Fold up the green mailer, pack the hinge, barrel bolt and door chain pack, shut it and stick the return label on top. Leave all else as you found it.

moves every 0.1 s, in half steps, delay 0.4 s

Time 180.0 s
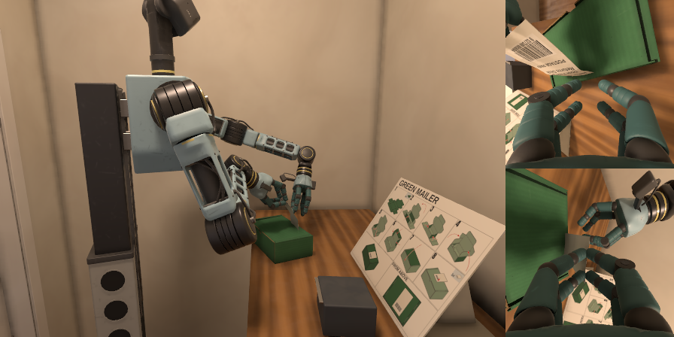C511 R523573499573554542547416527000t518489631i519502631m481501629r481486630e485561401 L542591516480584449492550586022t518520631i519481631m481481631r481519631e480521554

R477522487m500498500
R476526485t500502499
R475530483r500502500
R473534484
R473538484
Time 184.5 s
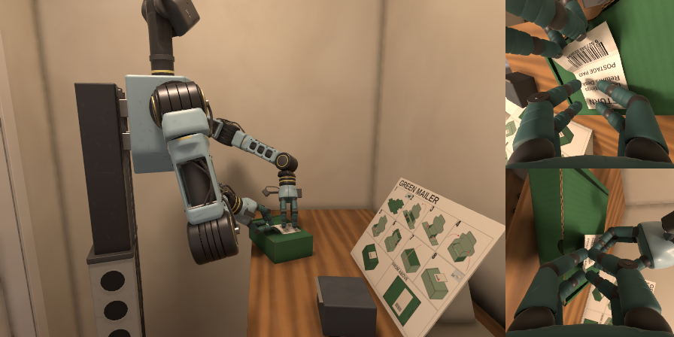C511 R510592491572554542547416527000t518492630i519505630m481501629r481486631e477562392 L530596496500589455506545589019t519517630i519481631m481481631r481516630e472522564

Lt500506502
Rt500502500m500503501r500504500 Lr500507502
Rt500503500r500506500 Lt500507502r500508502
R501498497r500506500 Lt500507503r500508503
Ri500499500r500506500 Lt500508503r500509503
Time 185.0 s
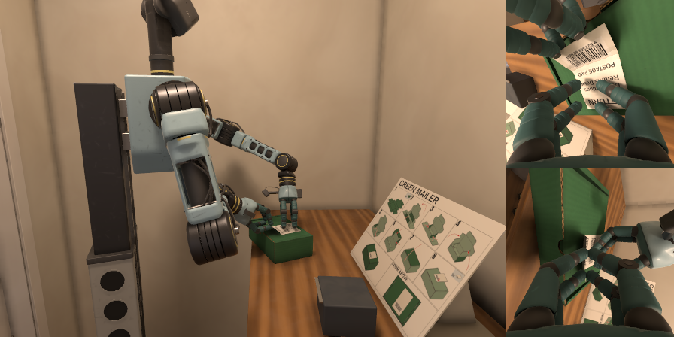C511 R510592491572554542547416527000t518492631i519506631m481503631r481488631e477562392 L530597496499589455506545589019t519516630i519481631m481481631r481516630e472522564

Rt500503498i500494497m500494497r500506497
R502500499t500504498i500493497m500493497
Rr500505497 Lt500508502r500509502
Lt500509502r500510502
hold
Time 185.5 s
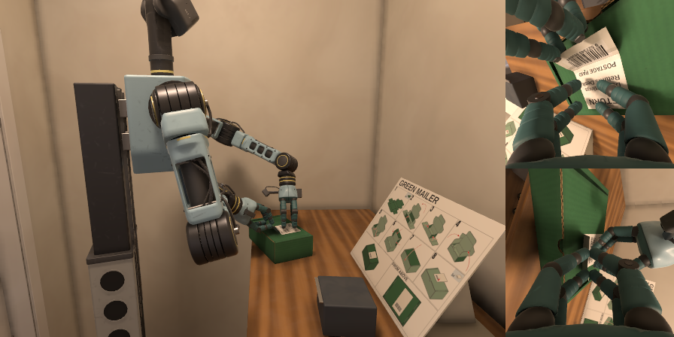C511 R510592491573554542547416527000t518493632i519507632m481506631r481493632e477562392 L530596496499589455506545589020t519517631i519481631m481481631r481517631e472522564

R496500498t500500499i500498498m500498498r500502498
R489500495t500493500i500506500m500507500r500495500 Lr500510502
R483498492t500487500i500513500m500514500r500490500 Lt500509503r500511503
R477496491t500488500i500514500m500514500r500489500
R473496489i500510500m500510500r500492500
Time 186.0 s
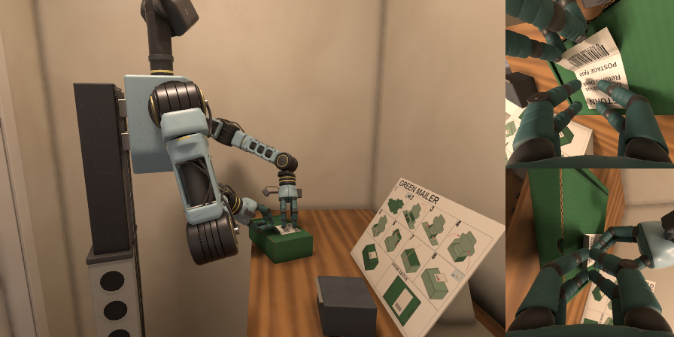C511 R510592491573554542547416527000t518493631i519506631m481505631r481492631e477562392 L530596496499589455506545589021t519518631i519481631m481481631r481518631e472522564

R471494485 Lt500510502
R478494488
Rt500501500i500499500 Lr500511502
Ri500499500
hold
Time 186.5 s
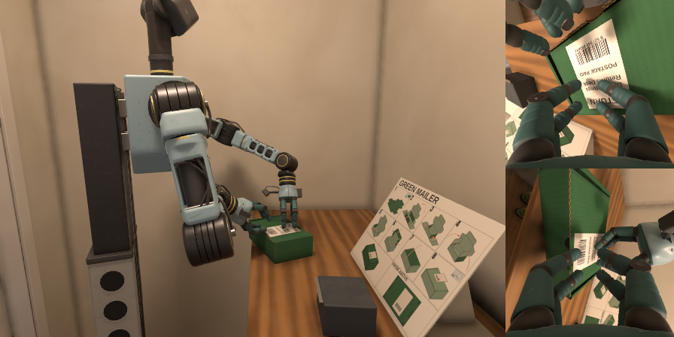C511 R506591489572554542547416527022t518480631i519519631m481518631r481482631e476562391 L530596496499589455506545589021t519518631i519481631m481481631r481518631e472522564

hold
Lr500512502
Lr500512503
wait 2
R498488468t500491500i500509500m500509500r500491500 L498496501
R494474437e507476438 L496482501503496501500
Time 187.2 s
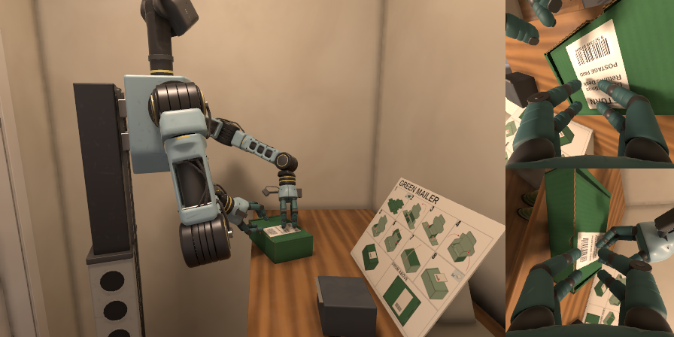C511 R504590488573554542547416527022t518481631i519519631m481519631r481481631e474562389 L530596495499589455506545589022t519519631i519481631m481481631r481519631e472522564

R492464412e509462415 L485480503518476505500t500509502
R491458403i500504500e509454408 L471484500534454508500t500504501
R490458401499502496500m500501500e504448408 L461490499547440510500t500494499r500496499
R489462407500504493500e501448418 L457496497552438509500t500492498r500491498
R493472435 L453508490551452505500t500492498
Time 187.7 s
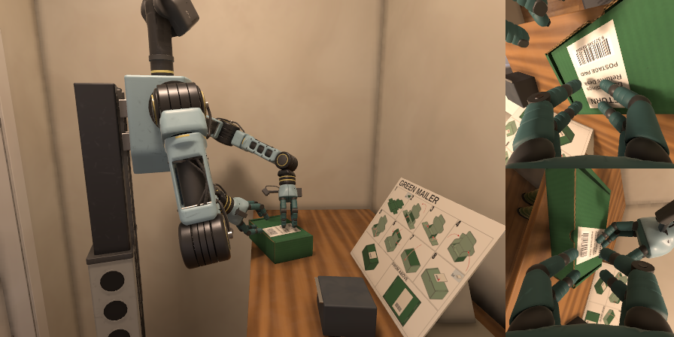C511 R503588482572555543547416527036t518474631i519526631m481526631r481474631e475559381 L529595496500590456505544590029t519526633i519481631m481481631r481525633e472520565

R497486466 L450518483546470501500r500494498
R498496489501502497500 L457522483535486498500
R499500498 L473522489521494498500r500498499
L485522496511498498500
L493520497
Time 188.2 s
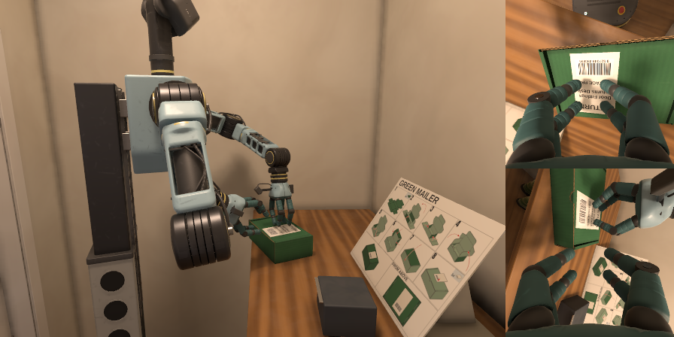C511 R501580464574553542546415527039t518472631i519528631m481528631r481472631e475550366 L521594495505599490467512594023t519520631i519481631m481481631r481522632e478514560

L496514501
L497508499
L501494502i500500501
L511482505
L537480516
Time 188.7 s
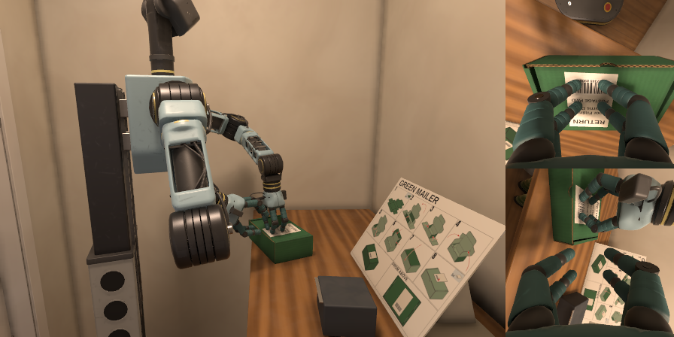C511 R502580463575552541545415526039t518472631i519528631m481528631r481472631e475550366 L517598494507600503463500593022t519519631i519481631m481481631r481520631e481516556

L560486525
L564498527
L552506521
L530514513
L513516506
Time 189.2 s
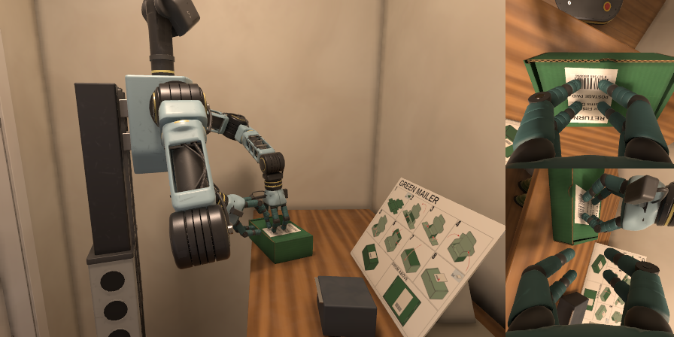C511 R502580463575552541545415526039t518472631i519528631m481528631r481472631e475550366 L521596495507600503463500593022t519519631i519481631m481481631r481520631e481515556

L501514502
L498508501
L498492501500500500500i500499500
L494474506e501480509
L479450523496500501500i500499500
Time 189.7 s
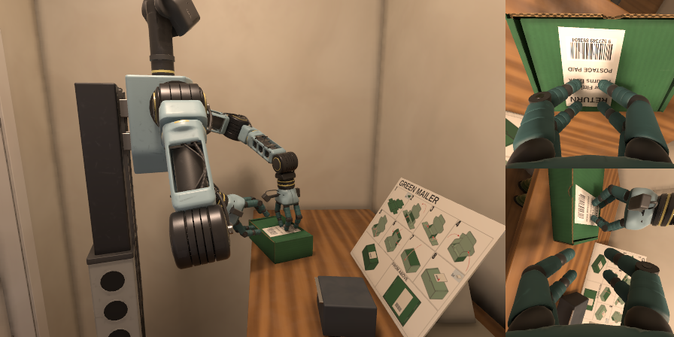C511 R502580463575552541545415526039t518472631i519528631m481528631r481472631e475550366 L529598499506600503463500593021t519519631i519482631m481481631r481520631e482516554

L458436545492500498500
L439430564487500499500
L429430578486500500500
L425430583484500501500
L426432585482500502500
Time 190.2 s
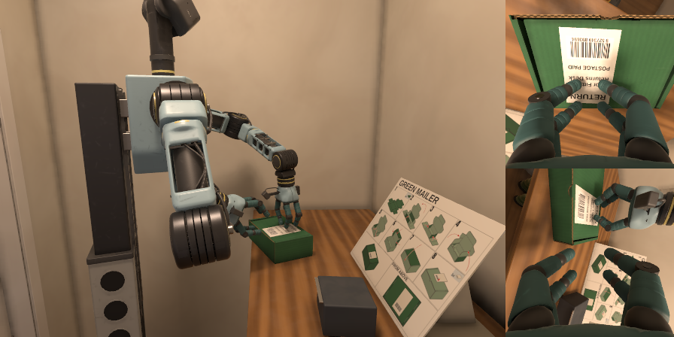C511 R502580463575552541545415526039t518472631i519528631m481528631r481472631e475550366 L528593501506600501463501593022t519519631i519481631m481481631r481519631e480511560

L425432583482502502500
L429434578485502503500
L449454553489500502500
L473476528
hold
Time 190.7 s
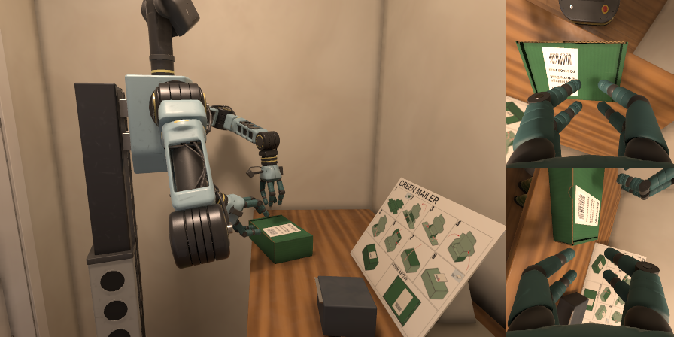C511 R502580463575552541545415526039t518472631i519528631m481528631r481472631e475550366 L514578517507599490463512592022t519519631i519481631m481481631r481519631e458504580

hold
hold
hold
hold
hold
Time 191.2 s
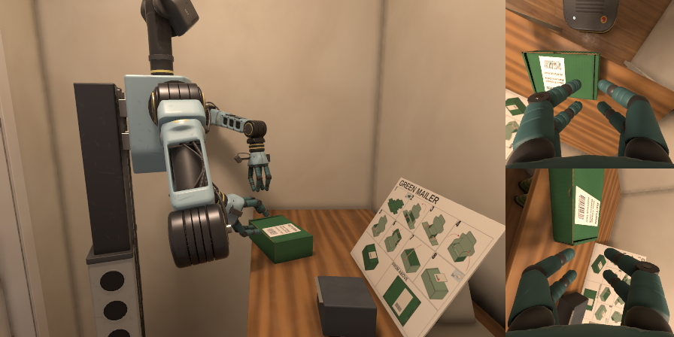C511 R502580463575552541545415526039t518472631i519528631m481528631r481472631e475550366 L506571526507598484463518591022t519519631i519481631m481481631r481519631e447502585

R496500498
hold
hold
R496498498
hold
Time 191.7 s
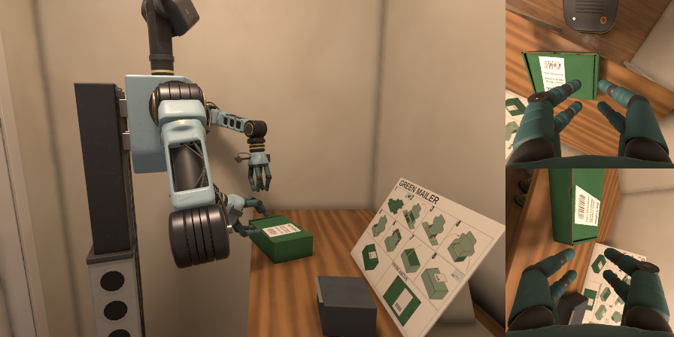C511 R501580463575552541545415526039t518472631i519528631m481528631r481472631e475550366 L506571526506598484463517591022t519519631i519481631m481481631r481519631e447502585

hold
hold
hold
hold
hold
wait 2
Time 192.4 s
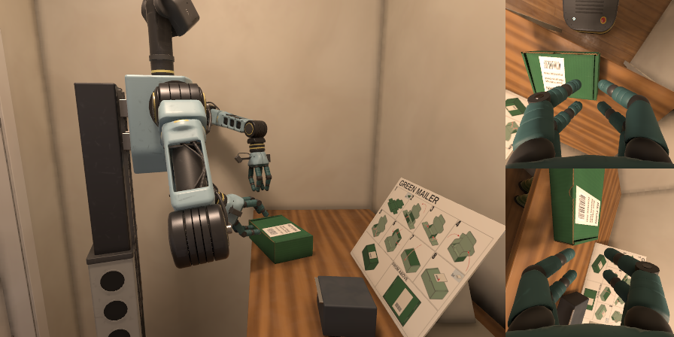C511 R501580463575552541545415526039t518472631i519528631m481528631r481472631e475550365 L506571526506598484463517591022t519519631i519481631m481481631r481519631e447502585

hold
hold
hold
hold
hold
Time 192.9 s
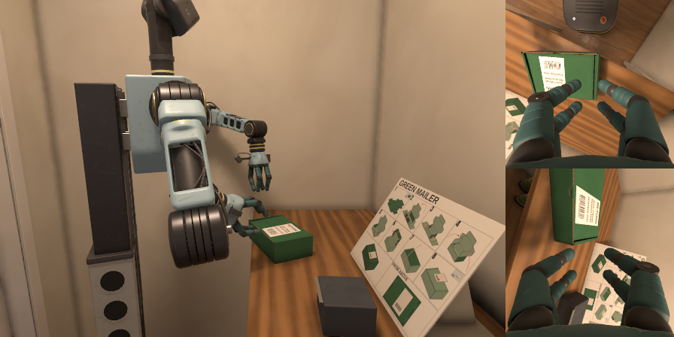C511 R501580463575552541545415526039t518472631i519528631m481528631r481472631e475550365 L506571526506598484463517591022t519519631i519481631m481481631r481519631e447502585

done
